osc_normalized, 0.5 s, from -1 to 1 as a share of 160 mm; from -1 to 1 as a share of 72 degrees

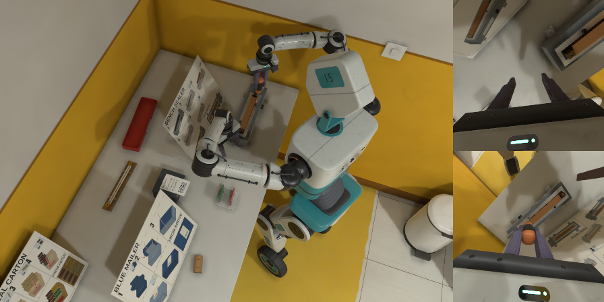R 497 -86 232, 0 0 -100, 39 92 0, 29. L 390 186 77, -15 -11 -98, -5 -99 11, 72. Base. Camera -275 925 1788, 34 -36 -87, -68 -73 4

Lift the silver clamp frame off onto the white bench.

[-0.001, -0.003, -0.041, -0.002, 0.000, -0.465, 1.00, 0.000, 0.000, 0.000, 0.000, 0.000, 0.000, -0.12, 0.000, 0.000, 0.000]
